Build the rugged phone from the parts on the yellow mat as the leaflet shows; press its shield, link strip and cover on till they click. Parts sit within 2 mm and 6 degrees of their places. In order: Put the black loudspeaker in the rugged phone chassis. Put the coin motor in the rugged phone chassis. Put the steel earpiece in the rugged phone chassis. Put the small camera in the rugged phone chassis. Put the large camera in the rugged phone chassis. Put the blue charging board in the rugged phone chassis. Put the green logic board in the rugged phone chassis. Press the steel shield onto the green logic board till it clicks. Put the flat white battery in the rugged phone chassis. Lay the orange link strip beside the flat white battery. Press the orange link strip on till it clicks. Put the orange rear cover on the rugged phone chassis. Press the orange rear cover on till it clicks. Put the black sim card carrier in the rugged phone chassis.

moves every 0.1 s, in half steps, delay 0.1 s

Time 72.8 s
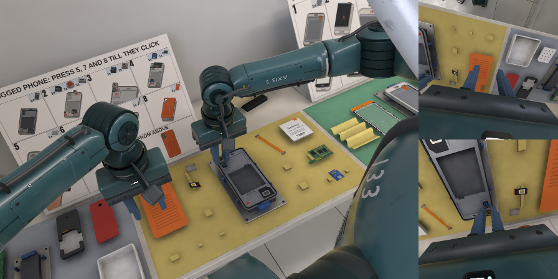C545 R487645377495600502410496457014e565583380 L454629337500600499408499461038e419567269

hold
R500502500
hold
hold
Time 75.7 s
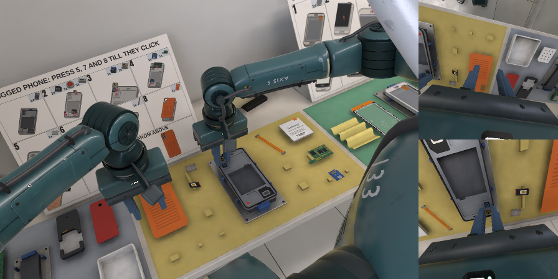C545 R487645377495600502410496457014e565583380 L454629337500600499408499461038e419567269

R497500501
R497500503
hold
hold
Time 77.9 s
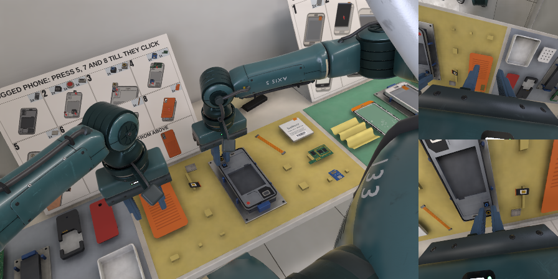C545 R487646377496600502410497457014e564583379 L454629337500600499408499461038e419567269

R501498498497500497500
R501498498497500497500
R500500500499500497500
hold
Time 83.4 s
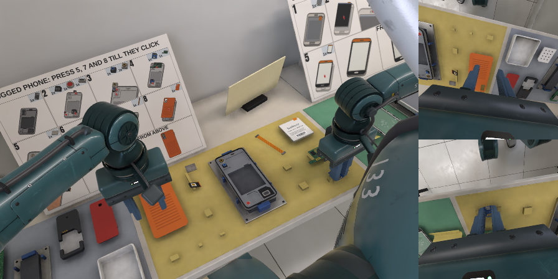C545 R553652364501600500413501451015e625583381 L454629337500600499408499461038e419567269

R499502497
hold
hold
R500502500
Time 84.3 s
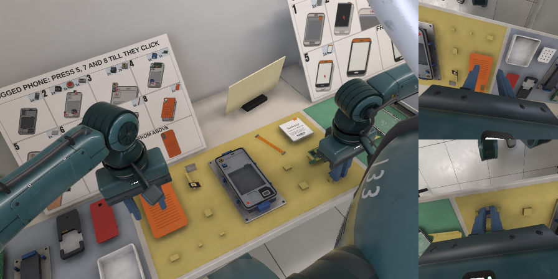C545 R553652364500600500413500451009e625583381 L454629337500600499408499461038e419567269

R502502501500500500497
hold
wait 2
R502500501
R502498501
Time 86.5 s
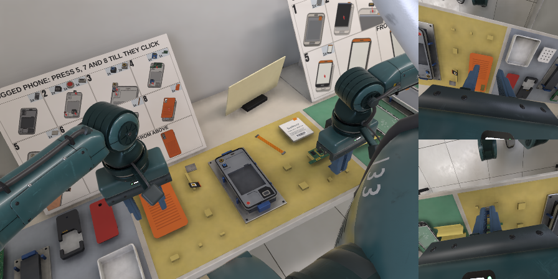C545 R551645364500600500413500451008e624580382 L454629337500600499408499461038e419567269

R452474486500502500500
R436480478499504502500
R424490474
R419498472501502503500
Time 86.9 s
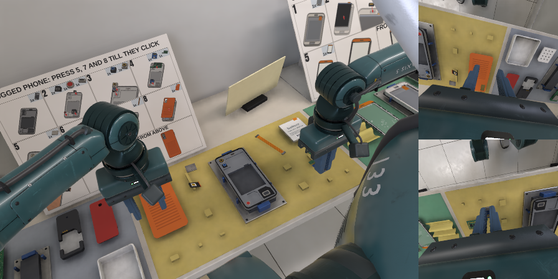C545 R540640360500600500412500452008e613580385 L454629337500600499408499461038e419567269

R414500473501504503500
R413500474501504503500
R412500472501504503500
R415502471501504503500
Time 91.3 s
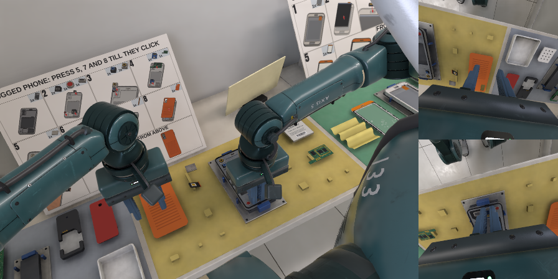C545 R505646349498600501410499457008e574587382 L454629337500600499408499461038e419567269

hold
hold
R501500498499500497506
hold
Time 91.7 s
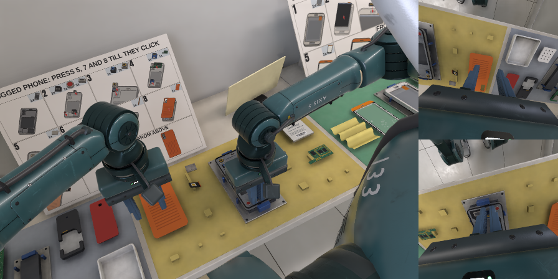C545 R505646349499600500410500457009e573587382 L454629337500600499408499461038e419567269

R499500502500500500500
hold
hold
R500500500
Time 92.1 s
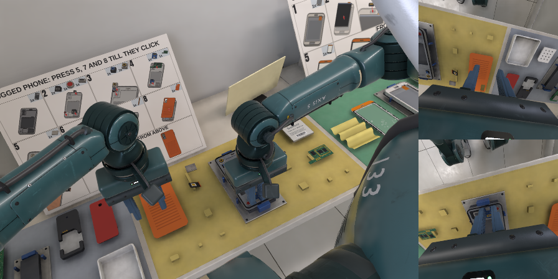C545 R505646349500600500410500457014e573587382 L454629337500600499408499461038e419567269

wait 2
R500498500
R500494500500500500511
R502488501
R502484501500500500522
R500482500
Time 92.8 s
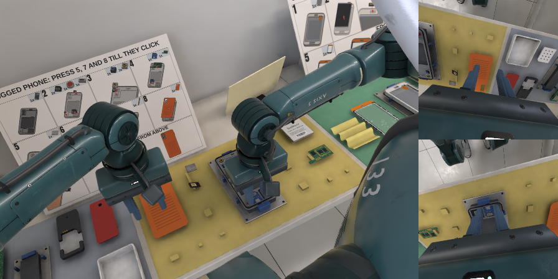C545 R505644349500600500410500457029e573586382 L454629337500600499408499461038e419567269

R500484500
R502490501
hold
R500500500
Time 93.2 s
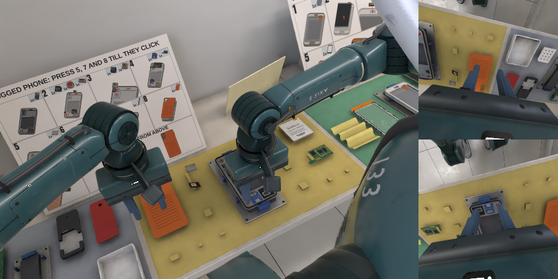C545 R506641349500600500410500457040e574584383 L454629337500600499408499461038e419567269

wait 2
R503500503500504500500
R508500507500508500500
R511500510500512500500
R515500512500516500500
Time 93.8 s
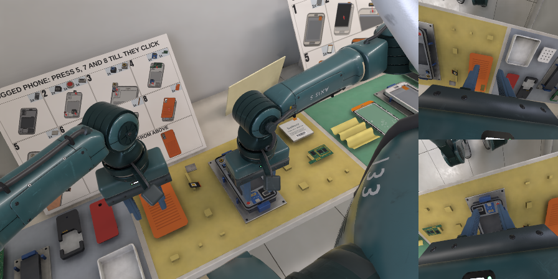C545 R506641350500600500408500461040e575584383 L454629337500600499408499461038e419567269

R519500513500520500500
R520502516500522500497
R521502518500524500500
R523500519500526500500
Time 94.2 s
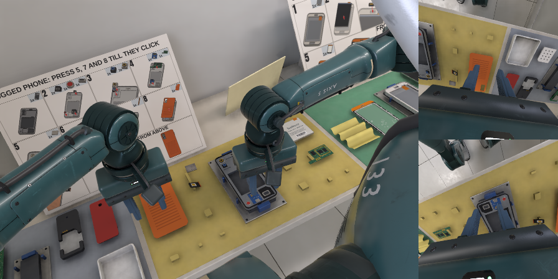C545 R510642352500600500404500473037e579585384 L454629337500600499408499461038e419567269

R526502522500530500500
R529504526500534500500
R531502524498534499500
R532500523498534499497
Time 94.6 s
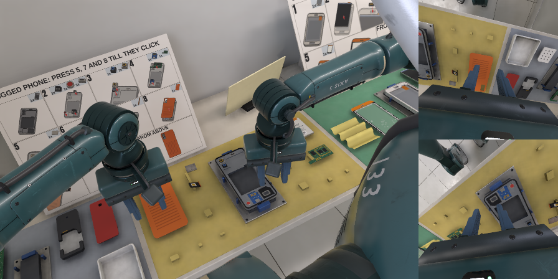C545 R516642358500600500400500499037e588585385 L454629337500600499408499461038e419567269

R532500523500536500496
R532500523500536500500
R533500525500534500500
R535502528501536498500
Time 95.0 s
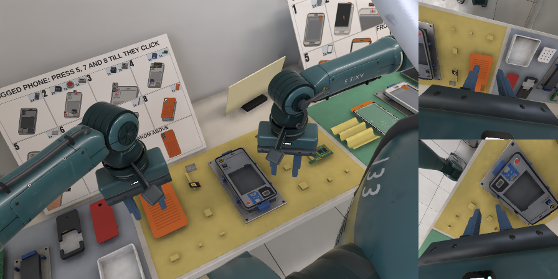C545 R522642363499600499403500522033e595585386 L454629337500600499408499461038e419567269

R535502526501536498500
R534500523500536500500
R533500525500534500500
R532500529500534500497
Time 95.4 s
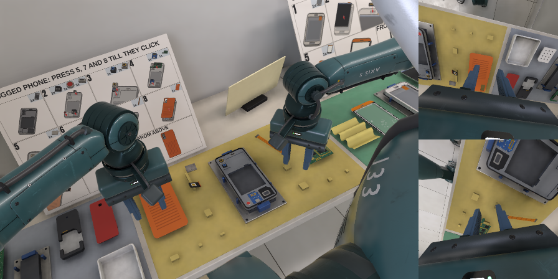C545 R529642369500600500412500548033e604585385 L454629337500600499408499461038e419567269

R530500528500536500497
R533502527500536500500
R533502525500536500500
R533502525500536500500
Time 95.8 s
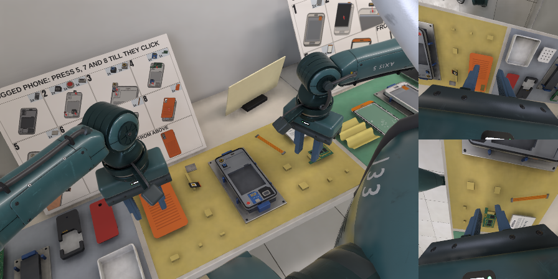C545 R536642375500600500428500570030e612585384 L454629337500600499408499461038e419567269

R533502525500534500500
R531502524500534500500
R525506520500526500500
R517512513500518500500
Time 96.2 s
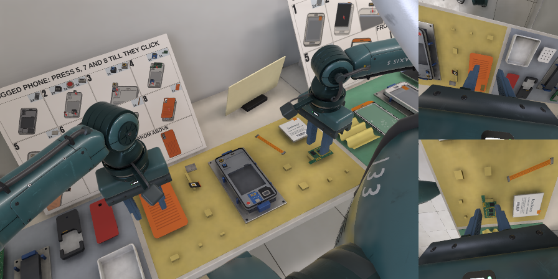C545 R543643381499600500449500586030e620584382 L454629337500600499408499461038e419567269

R510518508e507498498
R506522502
R502518501
R500512500
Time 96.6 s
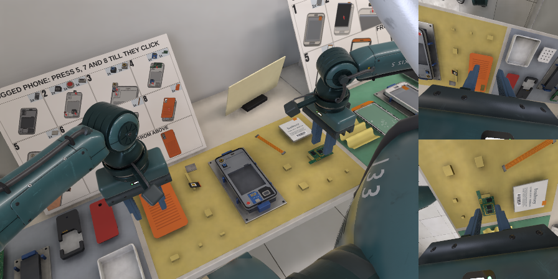C545 R546646383499600500456500590030e622585382 L454630337500600499408499461038e419567269

R498508499
hold
R500502500
R500502500
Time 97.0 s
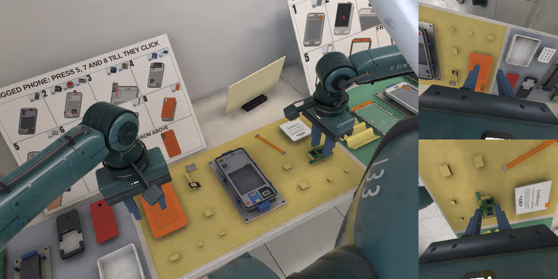C545 R546648383499600500456500590030e622585381 L454629337500600499408499461038e419567269

R500502500
R500502500
R500502500
hold
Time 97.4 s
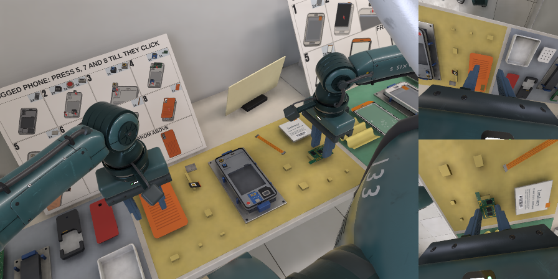C545 R546649383499600500456500590030e622586381 L454629337500600499408499461038e419567269

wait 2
R499502502
hold
R500502500
R501502498500502500500
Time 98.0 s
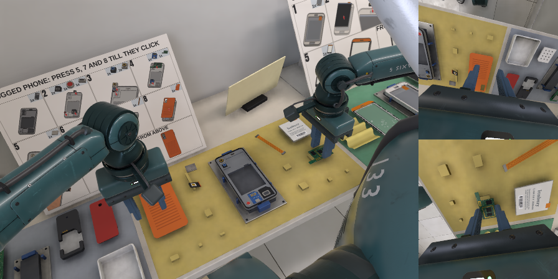C545 R546649383499600500456500590030e622586381 L454629337500600499408499461038e419567269

R501504498
R500504500
R499504502
hold
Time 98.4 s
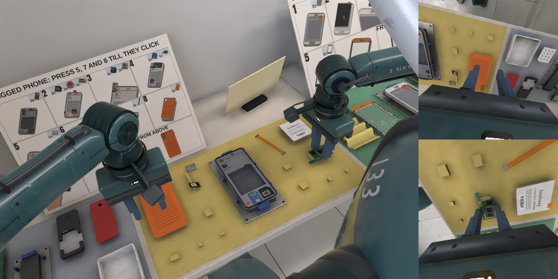C545 R546650383499600500457500590030e622586381 L454629337500600499408499461038e419567269

hold
hold
R500502500
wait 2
R500500500499500497497
hold
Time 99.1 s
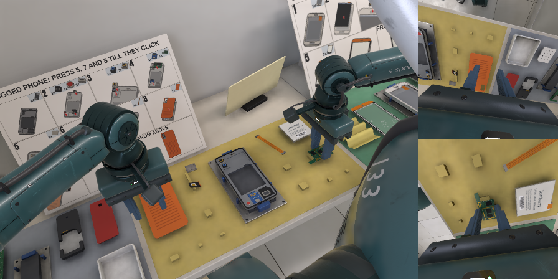C545 R546650383500600500457500590030e621586381 L454629337500600499408499461038e419567269

R500502500500500500497
hold
R500500500500500500497
hold
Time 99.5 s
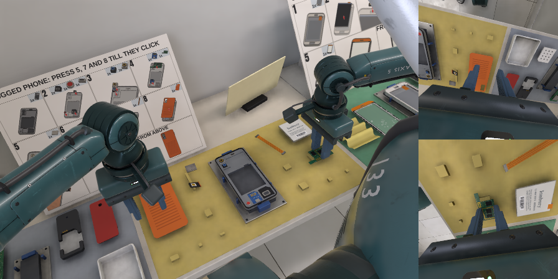C545 R546650383500600499457501590024e621586381 L454629337500600499408499461038e419567269

hold
R499500502500500500496
R499500502500500500509
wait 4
R501500498
R503498499
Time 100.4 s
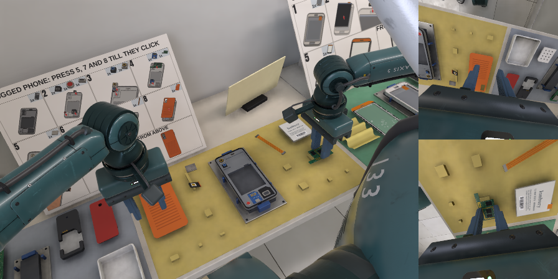C545 R546650383500600499457501590025e621586381 L454629337500600499408499461038e419567269

R502496501
R500496500
R500496500
R500496500
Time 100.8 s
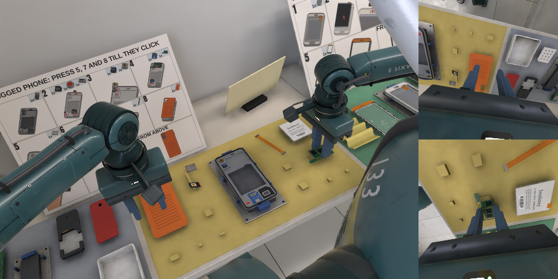C545 R546650383500600499457501590025e621586381 L454629337500600499408499461038e419567269

R500496500
hold
hold
hold
R498494499
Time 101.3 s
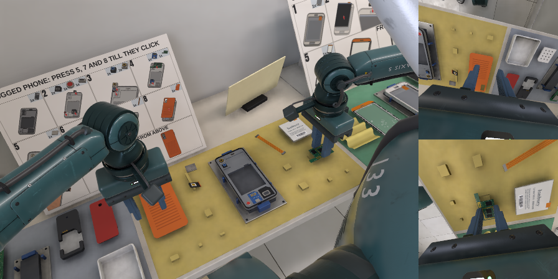C545 R546649383500600499457501590025e621586381 L454629337500600499408499461038e419567269

R496488500
R494482500
R492478497
R487476495
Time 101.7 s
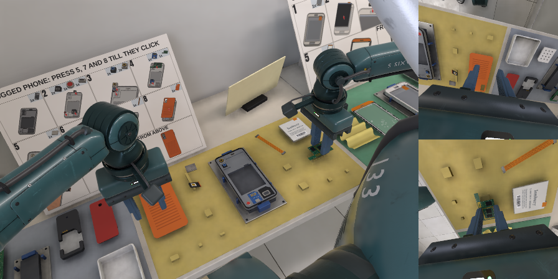C545 R545646383500600499457501590025e621585382 L454629337500600499408499461038e419567269

R480476497
R468480499
R456486499
R443494498502500501500
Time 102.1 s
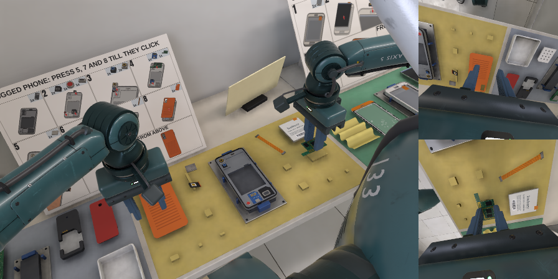C545 R538641382500600499457501590025e614584384 L454629337500600499408499461038e419567269

R434498499
R431500496501500503500
R432500494
R434498495501500503500
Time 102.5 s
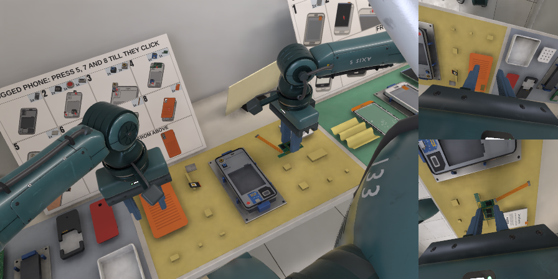C545 R525641381499600500457500590025e603585386 L454629337500600499408499461038e419567269

R436498495
R434498495
R432500494502500501500
R434502495
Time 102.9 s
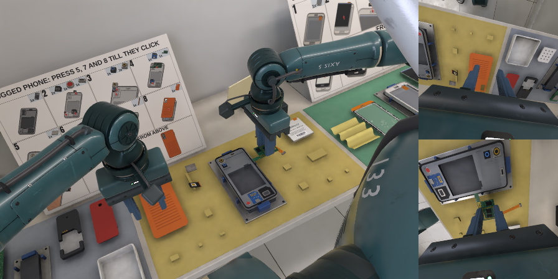C545 R511640380499600500457499590025e589586385 L454629337500600499408499461038e419567269

R438502494501500503500
R447504493
R457506495
R471510498
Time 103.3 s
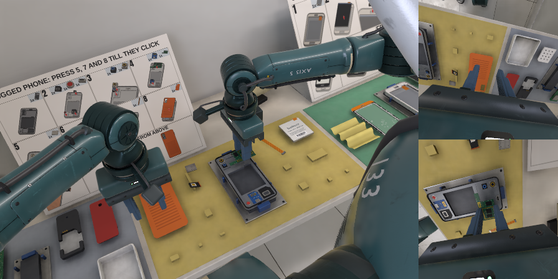C545 R497641379498600501457499590025e574586382 L454629337500600499408499461038e419567269

R485514499
R496512499
R499508502
R499506502
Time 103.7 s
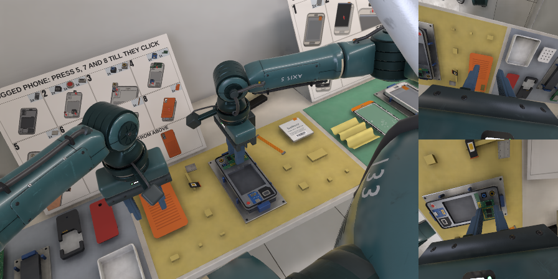C545 R495644379498600501457498590025e572587382 L454629337500600499408499461038e419567269

R500504500
R500502500
R500502500
hold
